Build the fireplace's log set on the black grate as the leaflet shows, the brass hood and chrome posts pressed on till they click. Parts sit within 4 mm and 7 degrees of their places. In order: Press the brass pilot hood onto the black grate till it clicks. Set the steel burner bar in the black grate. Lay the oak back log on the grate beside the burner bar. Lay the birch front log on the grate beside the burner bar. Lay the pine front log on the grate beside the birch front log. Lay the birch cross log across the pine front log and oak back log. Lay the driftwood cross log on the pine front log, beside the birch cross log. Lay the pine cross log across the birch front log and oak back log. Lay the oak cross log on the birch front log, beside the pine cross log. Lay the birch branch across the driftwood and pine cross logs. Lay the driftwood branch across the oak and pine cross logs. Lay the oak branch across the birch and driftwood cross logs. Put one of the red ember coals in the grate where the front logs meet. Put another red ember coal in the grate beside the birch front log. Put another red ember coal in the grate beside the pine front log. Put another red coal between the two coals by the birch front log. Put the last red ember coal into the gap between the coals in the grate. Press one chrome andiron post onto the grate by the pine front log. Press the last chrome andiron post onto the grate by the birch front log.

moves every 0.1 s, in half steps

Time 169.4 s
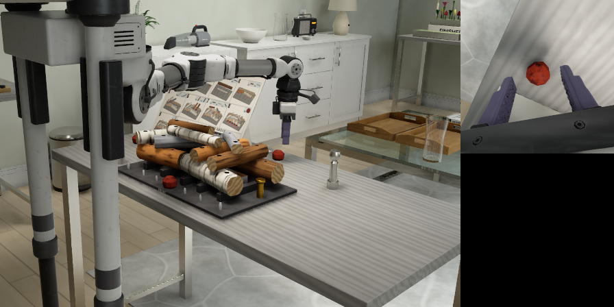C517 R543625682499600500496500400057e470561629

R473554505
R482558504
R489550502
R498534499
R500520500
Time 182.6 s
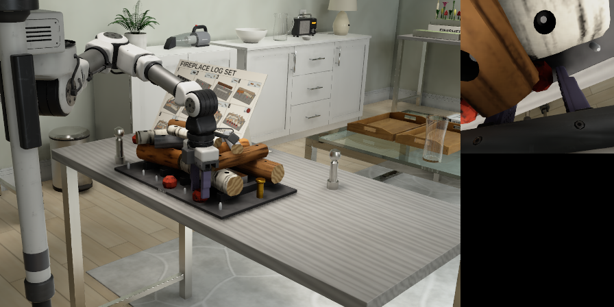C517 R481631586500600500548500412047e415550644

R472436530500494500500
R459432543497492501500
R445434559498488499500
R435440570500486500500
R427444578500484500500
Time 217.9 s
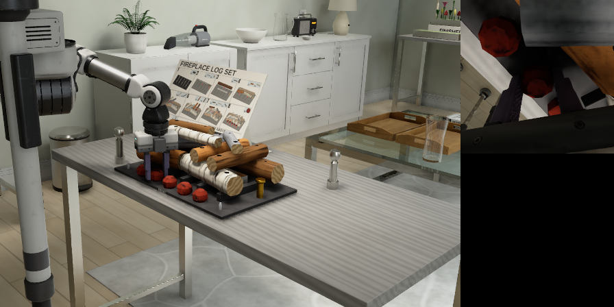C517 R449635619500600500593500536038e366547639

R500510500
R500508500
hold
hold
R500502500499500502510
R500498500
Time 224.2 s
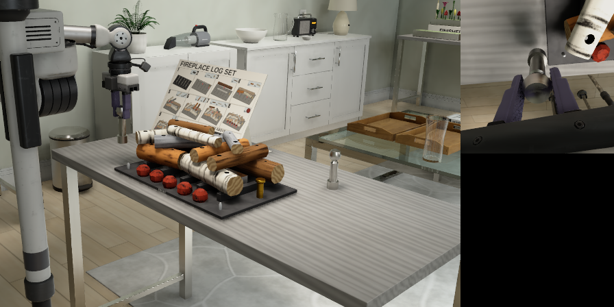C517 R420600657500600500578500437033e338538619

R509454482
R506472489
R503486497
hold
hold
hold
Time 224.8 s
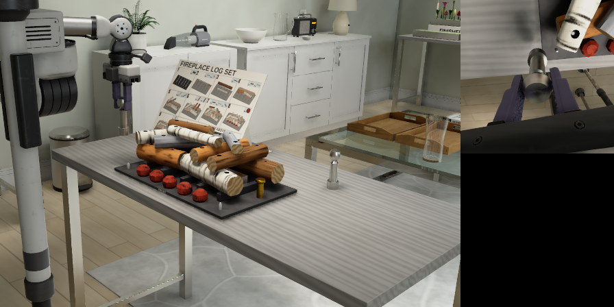C517 R421595655500600500578500437033e338535618

R503504491
R507508479
R516516461
R522526451
R521540452
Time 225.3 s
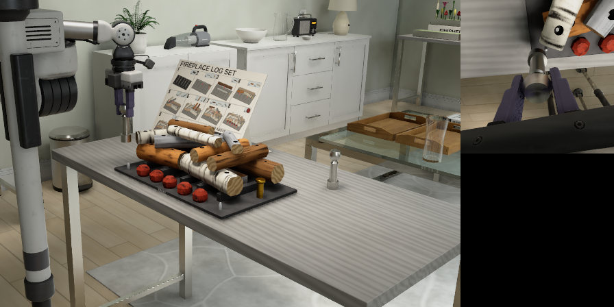C517 R424599648500600500578500437033e339535618

R515552465500500500500
R509556482
R503554492
R501538498
R500522500
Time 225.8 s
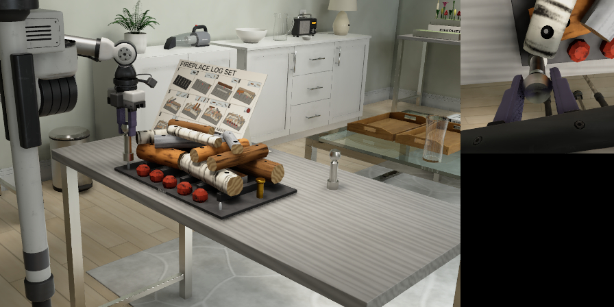C517 R426611644500600500578500437033e339539621

R500508500
hold
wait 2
R500500500
R500502500
R500506500e499510502
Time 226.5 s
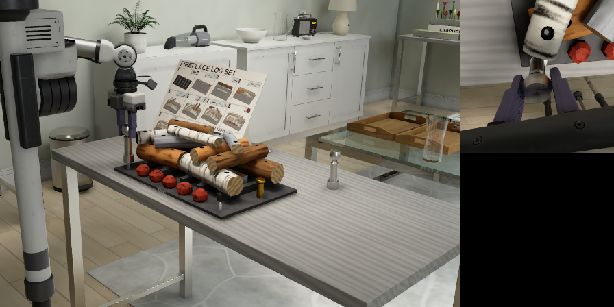C517 R425612644500600500578500437033e339540621

R500508500
R500510500
R500508500
R500510500
R500510500
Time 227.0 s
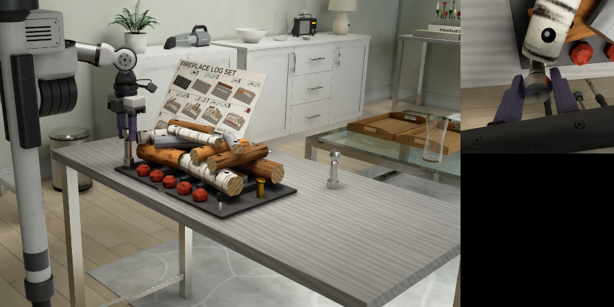C517 R426615644500600500578500437033e339542621

R500510500
R500510500
R500510500
R500510500
R500508500
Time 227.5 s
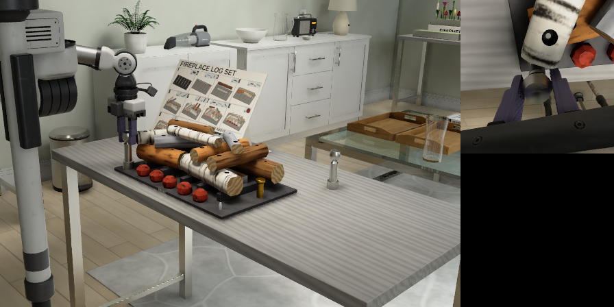C517 R426617644500600500578500437033e339543622

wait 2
R500508500
R500512500
R500516500
R500520500
R498524499
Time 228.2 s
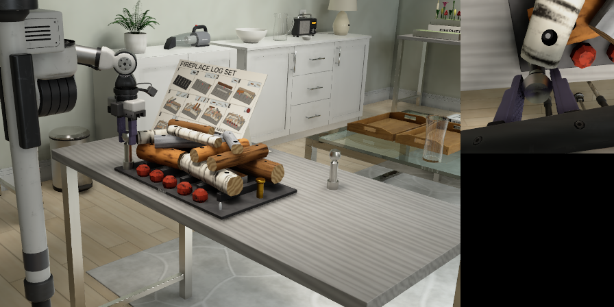C517 R426617644500600500578500437033e339543622

R498528499
R498530499
R498532499
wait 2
R498520499
R498512499
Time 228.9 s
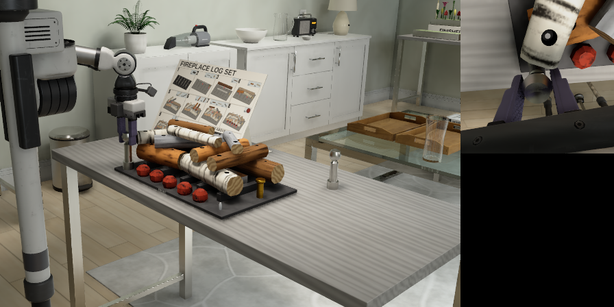C517 R426617644501600501578500437033e339544622

R498504499
R498496499
hold
hold
R500498500499500502510
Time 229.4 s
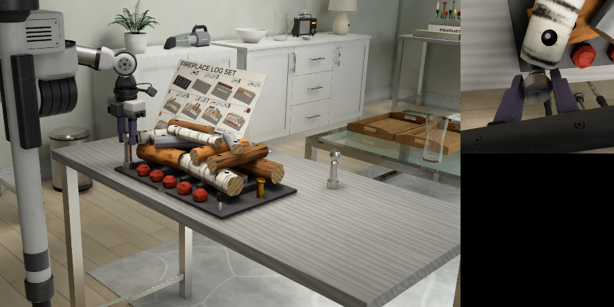C517 R426617644500600500578500437033e339543622

hold
hold
hold
hold
hold
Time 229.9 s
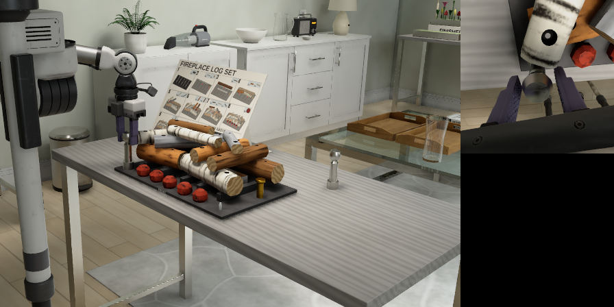C517 R426617644499600500578500437043e339543622

R500502500
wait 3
R500490500
R500478500501500498500
R504460499
R511446498
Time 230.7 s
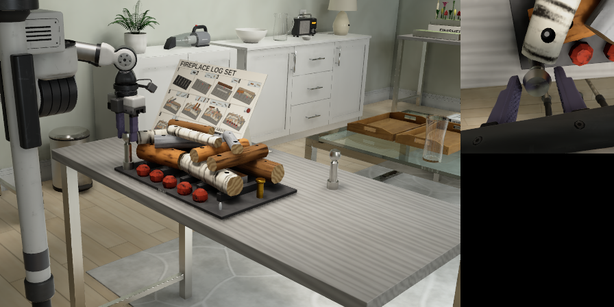C517 R426613644500600500578500437043e339541621

R529436496
R548436490
R573448486
R591462482
R609474480
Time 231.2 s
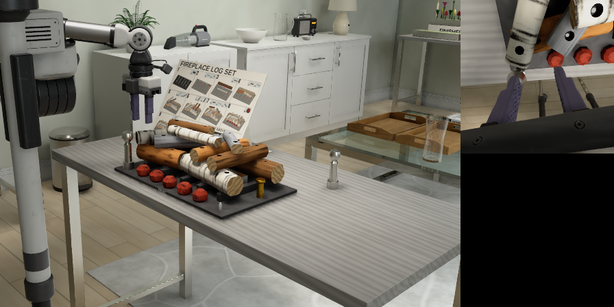C517 R439599642500600500578500437043e350533627

R617480476
R621484475
R621488475e612514549
R621492475e617532546
R619496475500500500509e621528535
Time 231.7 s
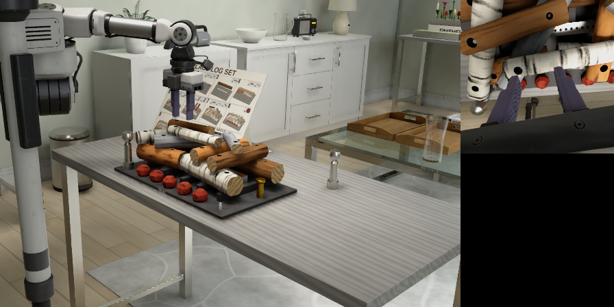C517 R469596636500600500578500437043e379534640

R619498475e620508520
R621498475501500498500
R621498477
R621500477
R621500477
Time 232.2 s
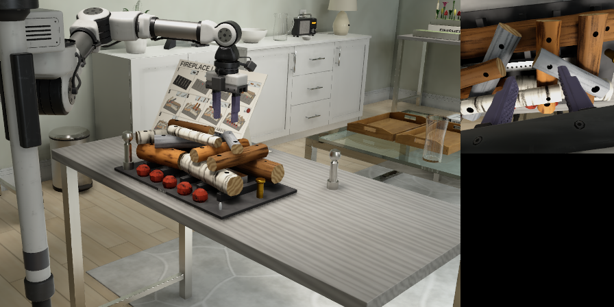C517 R499595630500600500578500437052e410535642

R619500477
R619500477
R619504477
R619512477
R616520478
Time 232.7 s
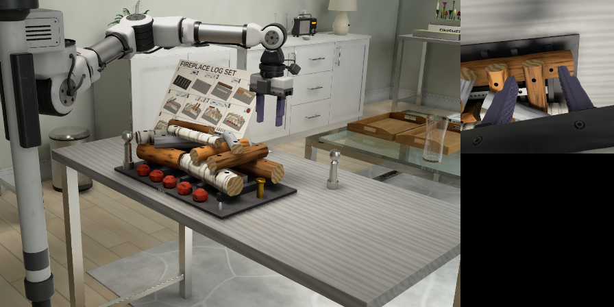C517 R529596624499600499578500437052e439538634

R614528479
R607532481
R593532484
R574528488501502496500
R551518495
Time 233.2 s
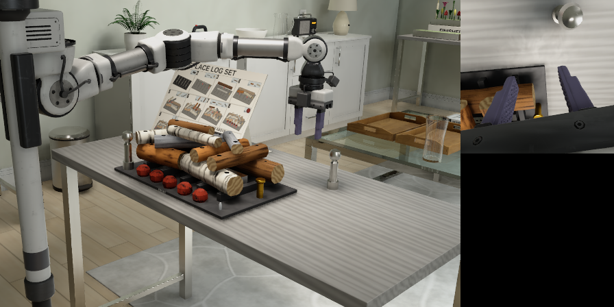C517 R553603619499600499577500437052e463546618

R530512498
hold
R504502501
hold
hold
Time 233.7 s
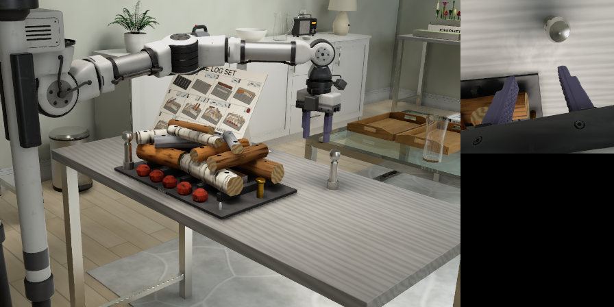C517 R557605618500600500577499436052e467548614

R500500500 B501499500
B507494500
B518486500
B528478500
B530476500
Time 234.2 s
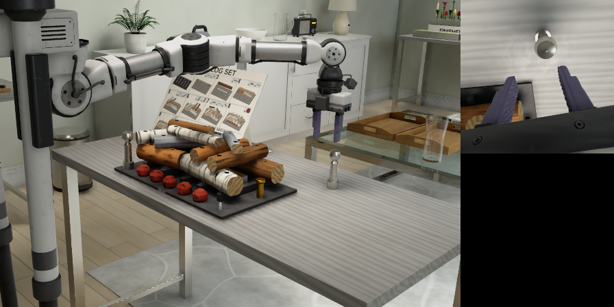C517 R567605619501600500577499436052e474548615

B522482500
hold
hold
hold
hold
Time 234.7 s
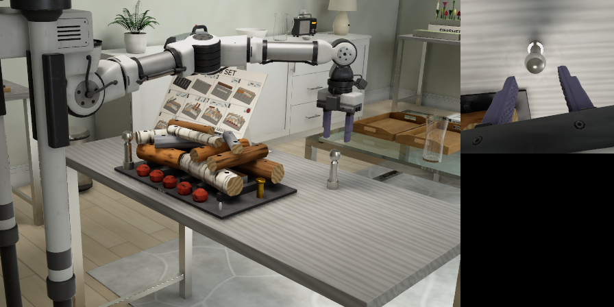C517 R571605620501600500577499436052e481548615

hold
hold
hold
R499510502
R501524504
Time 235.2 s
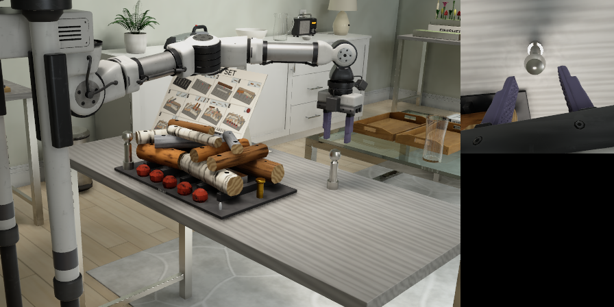C517 R572606620500600500577499436052e481548615

R500544506
R501558504
R499560502
R499550502
R499532502
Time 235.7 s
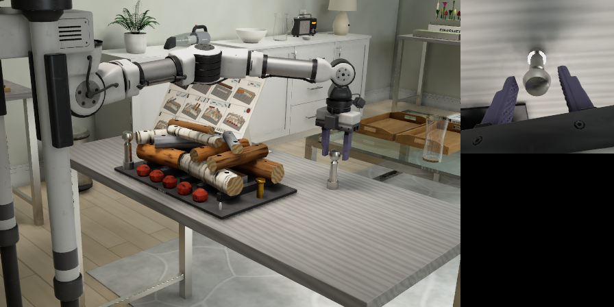C517 R572619620500600499577499436052e481554616

R500518500
hold
hold
hold
R500500500502500501460
R500500500502500501460
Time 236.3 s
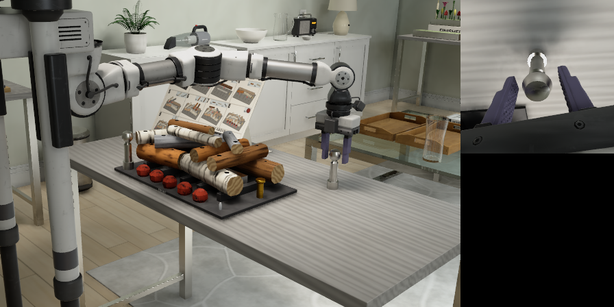C517 R572620620500600500577500436052e481555616

R500500500500500500460
R500500500500498500460
R500500500500500500466
hold
hold
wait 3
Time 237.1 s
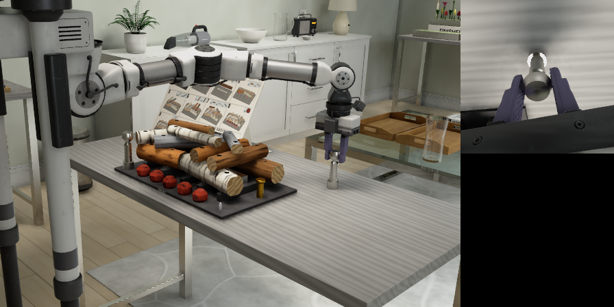C517 R572620620500600500577500436033e481555616

R494494498499500502500
R487484493499504502500
R475466487499508502500
R463450478498514499500
R451430472498518499500
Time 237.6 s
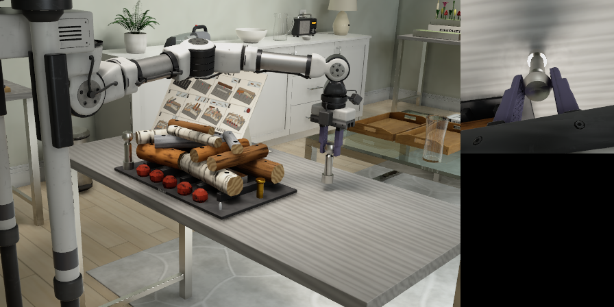C517 R566613617500600500573500431033e477551620

R440420466500522500500
R433410461499524502500
R430412458499526502500
R424420456499526502500
R419434452499530502500
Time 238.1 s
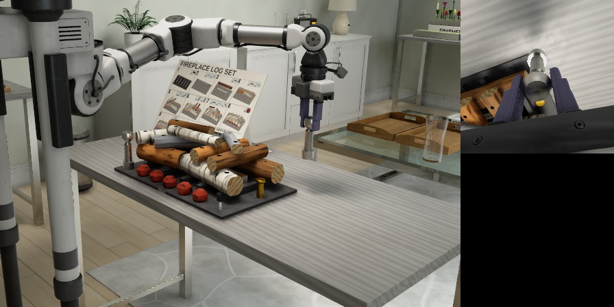C517 R549593607500600500557500418033e463538629

R412452449497532501500
R407468445497534501500
R399484443499536502500
R394494439499538502500
R393498436499538502500
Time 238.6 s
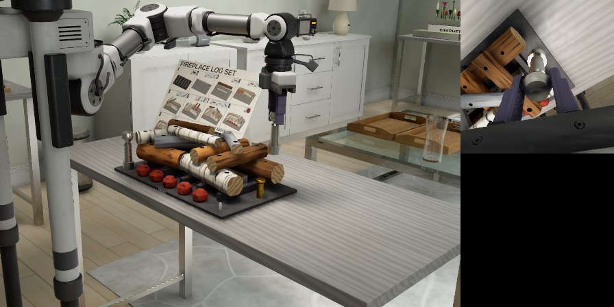C517 R525587594500600500529500404033e447531635

R393498436497538501500
R393498436497540501500e448506520
R394500439497540501500
R399506443499536502500
R409514446499532502500
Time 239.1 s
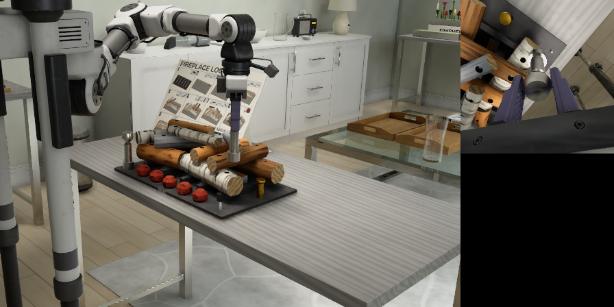C517 R499588579500600500498500400033e434531640

R425532454499528502500
R444550467497522501500
R465560479497514501500
R481558489
R493544495500502500500
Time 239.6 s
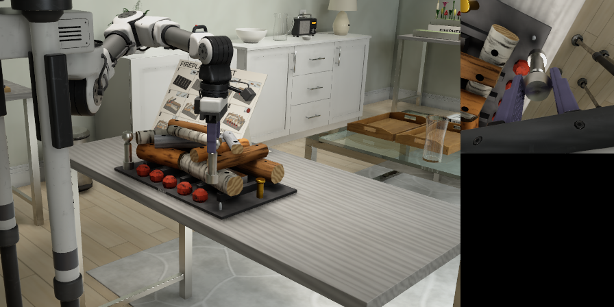C517 R489600573499600499484499401033e431536642

R498530499
R500514500
hold
hold
hold
R509508499
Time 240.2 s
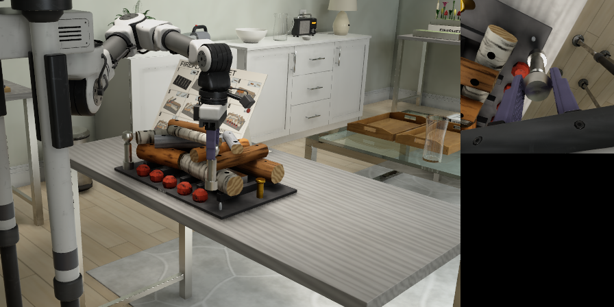C517 R489603572499600499484499401033e432538642

R517518500503500499500
R526532499
R526538499
R520534497
R511522500
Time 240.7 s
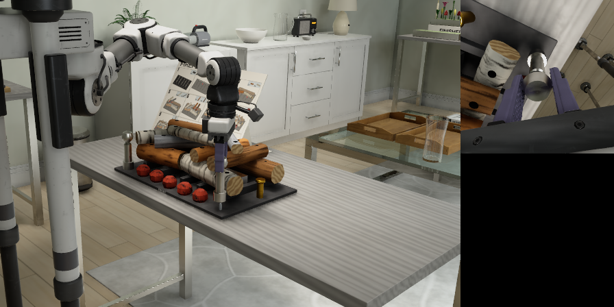C517 R494611572500600500484500401033e438541642

hold
hold
hold
R498500499
R499502497498500499500
R499506497
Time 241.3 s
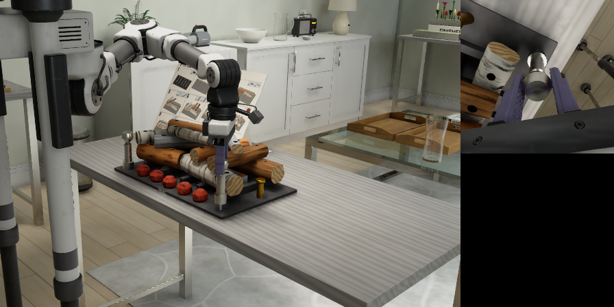C517 R494612572500600500484500401033e438541642

R498508499
R500510500
R500510500
R500510500
R500510500
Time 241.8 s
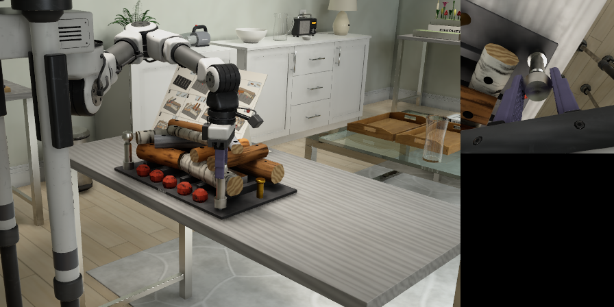C517 R494614572500600500484500401033e438543642

R500510500
R500510500
R500510500
R500510500
R500500500
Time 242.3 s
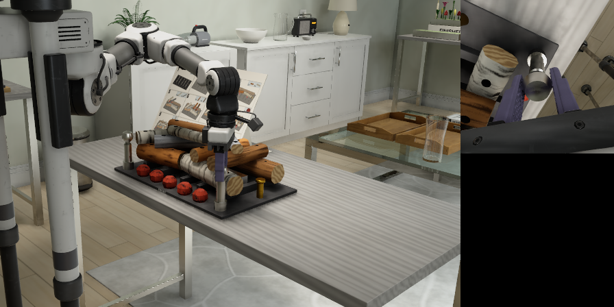C517 R494616572500600500484500401033e438544642

hold
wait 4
R500504500
R500508500
R500512500
R500516500
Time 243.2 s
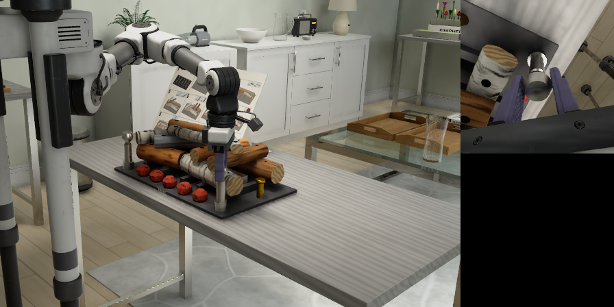C517 R494616572501600500484500401033e438544642

R500520500
R499524502
R498526499
R498528499
R498530499
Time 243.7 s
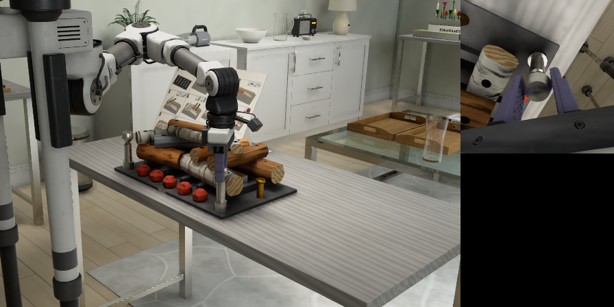C517 R494617572501600500484500401033e438544642

hold
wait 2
R498518499
R498510499
R498502499
R499496497
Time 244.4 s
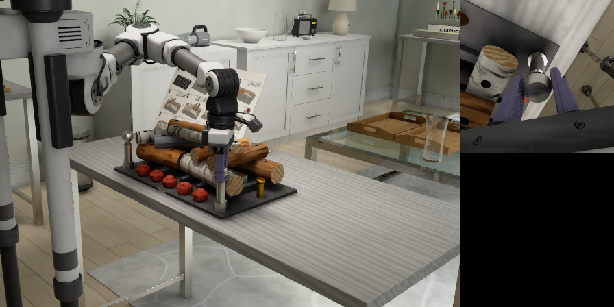C517 R494617572501600500484500401033e438544642

hold
hold
R499498497499500502510
hold
R500500500
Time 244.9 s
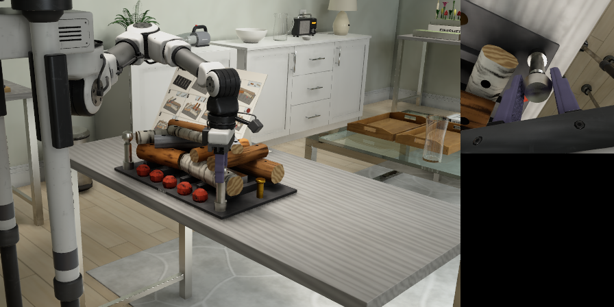C517 R494617572500600500484500401041e439544642

hold
hold
R500500500
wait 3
R500494500
R498482499
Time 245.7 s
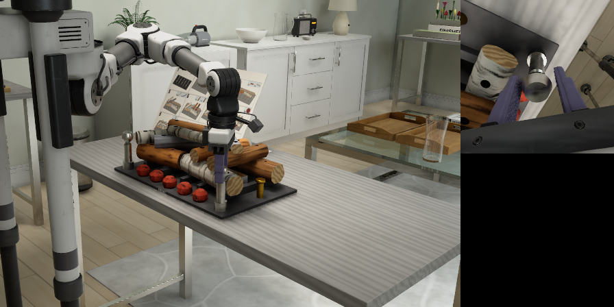C517 R494616572500600500484500401043e439544642

R498464499
R496448499
R496428499
R496412499500500500527
R496404499
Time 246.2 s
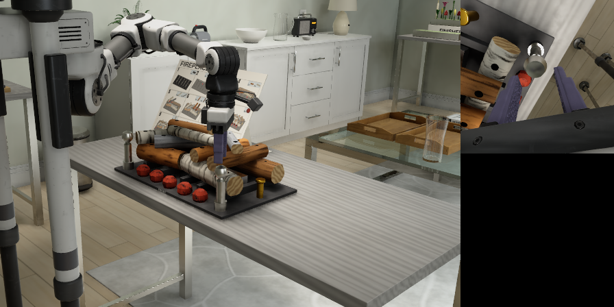C517 R493602572500600500484500401043e436536641

R496406499
R496420499
R496436499
R496460499500500500500
R498476499
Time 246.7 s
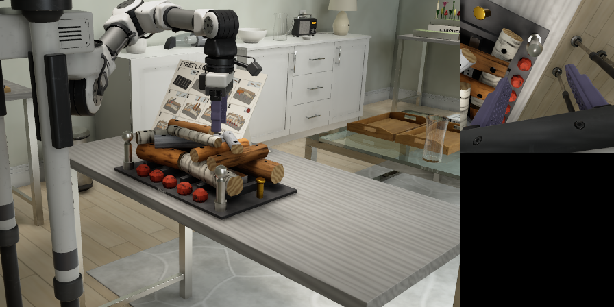C517 R492584571500600500484500401070e432529639

hold
hold
hold
hold
R500500500
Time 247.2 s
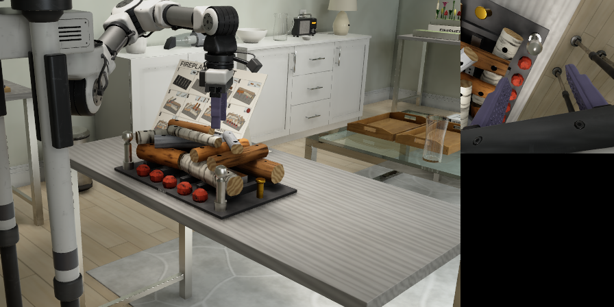C517 R492582571500600500484500401070e432528639

hold
hold
hold
hold
hold
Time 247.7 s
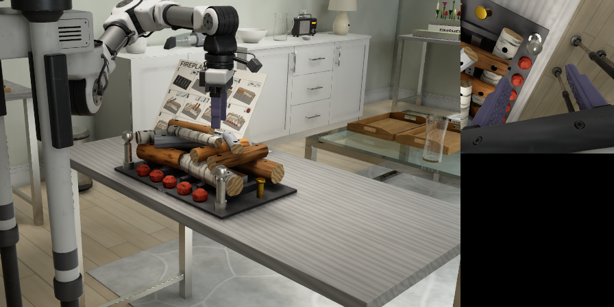C517 R492582571500600500484500401070e432528639

done
